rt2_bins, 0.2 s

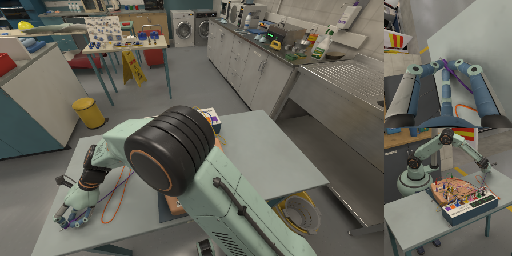R 254 559 27, -40 58 -71, 40 -58 -71, 10, tips 0 -18 146, 11 2 146, -11 1 146. Base. Head -13 46. Camera 56 192 587, 68 -16 -72, -22 -97 0

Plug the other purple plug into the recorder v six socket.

0 129 126 140 125 127 133 255 128 128 128 128 128 128 128 128 128 128 128 128 128 128
